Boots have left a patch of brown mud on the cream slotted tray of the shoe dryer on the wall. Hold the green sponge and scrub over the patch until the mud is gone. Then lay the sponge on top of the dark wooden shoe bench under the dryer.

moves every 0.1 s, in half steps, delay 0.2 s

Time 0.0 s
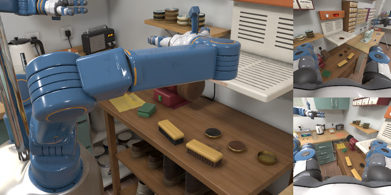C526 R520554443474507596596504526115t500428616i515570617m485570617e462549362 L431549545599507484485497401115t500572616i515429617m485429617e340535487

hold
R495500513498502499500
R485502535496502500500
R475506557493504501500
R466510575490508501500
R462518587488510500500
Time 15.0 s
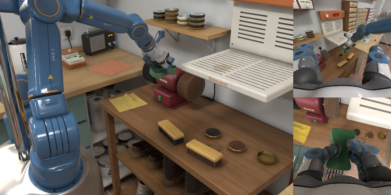C526 R510603526542579545574499432019t500479614i515518616m484523618e427535459 L431549545599507484485497401115t500572616i515429617m485429617e340535487

R474578559500484500500
R477578561500484500500i500497499
R481578563501484503500
R483578562501486503500
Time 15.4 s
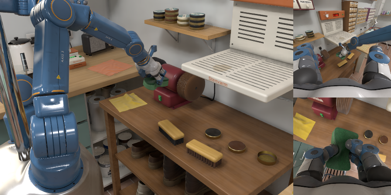C526 R504621538536580548581499441017t500480614i515516615m483523618e432539466 L431549545599507484485497401115t500572616i515429617m485429617e340535487

R485578563500486500500t500506497
R487578564500484500500i500499500m502491496
R488578565500486500500
R492578562502486501500
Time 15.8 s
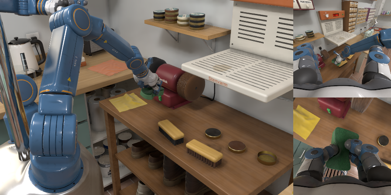C526 R500638552530580551587500450016t500480614i515514614m482523618e442548475 L432549545599507484485497401115t500572616i515429617m485429617e340535487

R491582560502488501500
R495582557500488500500
R495584553500490500500
R498582547502492501500
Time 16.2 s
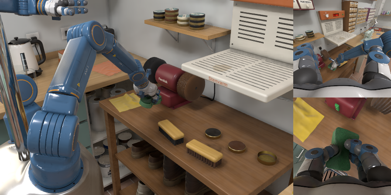C526 R498656565524581554591500459016t500480614i515514614m482523618e450562485 L432549545599507484485497401115t500572616i515429617m485429617e340535487

R503574536
R505564524
R504548514501500498500
R503532506
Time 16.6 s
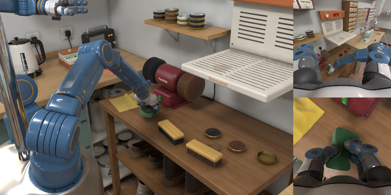C526 R498674574521581555593500463016t500480614i515514614m482523618e454579493 L432549545599507484485496401115t500572616i515429617m485429617e340535487

R502514504
hold
hold
hold
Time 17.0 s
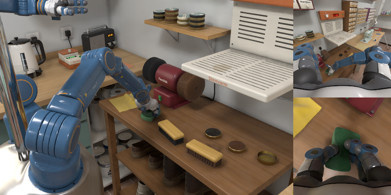C526 R498679576522580555593500463016t500480614i515514614m482523617e456586495 L431549545599507484485497401115t500572616i515429617m485429617e340535487

Rt500503499i500503501m503494498
Rt500489502i500516504m503508501
Rt500475503i500530504m503520501
Rt500473501i500531502m503523500
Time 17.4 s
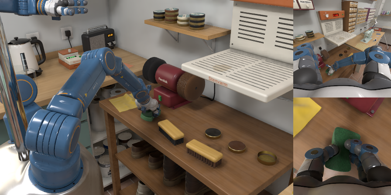C526 R498679576522580555593500463018t500479615i515515615m482524618e456586495 L431549545599507484485497401115t500572616i515429617m485429617e340535487

Rt500475498i500528499m503521498
Rt500482497i500525497m503519497
R500500500t500493499i500519496m501510498
Rt500499500i500506499m500503500
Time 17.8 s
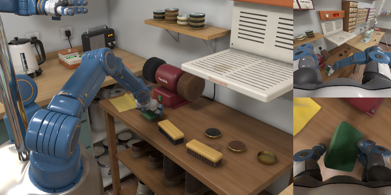C526 R498680576522580555593500463072t500451616i515545618m484546618e456587495 L432549545599507484485497401115t500572616i515429617m485429617e340535487

R498488496i500497501m499498501
R495466488
R491444479t500501500m500498500e490442485
R487426470e486424476
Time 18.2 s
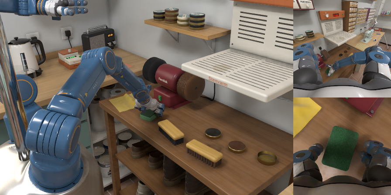C526 R498678575522581555593500463084t500447616i515554617m485552617e456586495 L432549545599507484485496401115t500572616i515429617m485429617e340535487

R483416461e488412465
R480414450i500499500e486406455
R479416444e482412451
R480424447e477424452
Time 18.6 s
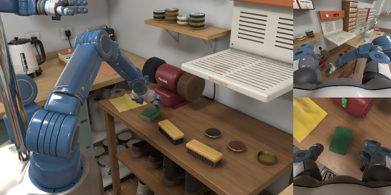C526 R495662568522580555593500463081t500448616i515551617m485550617e454570489 L431549545599507484484497401115t500572616i515429617m485429617e340535487

R484438456e474442460
R487452467e476458470
R491470479e483474481
Re491490492
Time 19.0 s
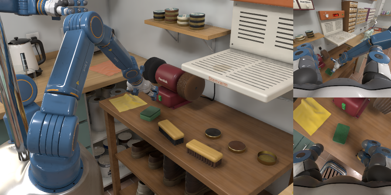C526 R491646558522580556593500463081t500448616i515551617m485550617e450553478 L431549545598507484484497401115t500572616i515429617m485429617e340535487

R501498498
hold
hold
hold
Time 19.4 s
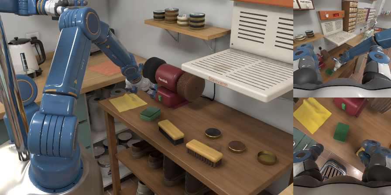C526 R490644556522580555593500463080t500448616i515551617m485550617e448549476 L432549545599507484485496401115t500572616i515429617m485429617e340535487

hold
hold
hold
hold
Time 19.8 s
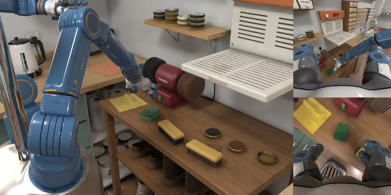C526 R490644556522580555593500463080t500448616i515551617m485550617e448549476 L431549545599507484485497401115t500572616i515429617m485429617e340535487

hold
hold
hold
hold
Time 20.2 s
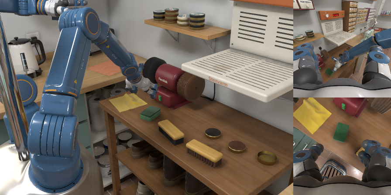C526 R490644556522580555593500463080t500448616i515551617m485550617e448549476 L431549545599507484485497401115t500572616i515429617m485429617e340535487

hold
hold
hold
hold
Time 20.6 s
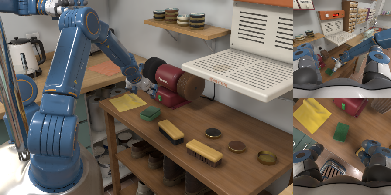C526 R490644556522580555593500463080t500448616i515551617m485550617e448549476 L431549545599507484485497401115t500572616i515429617m485429617e340535487

hold
hold
hold
hold
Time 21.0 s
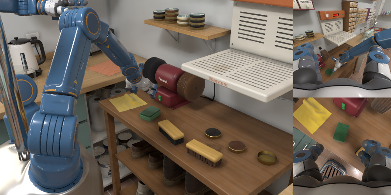C526 R490644556522580555593500463080t500448616i515551617m485550617e448549476 L431549545599507484485497401115t500572616i515429617m485429617e340535487

done
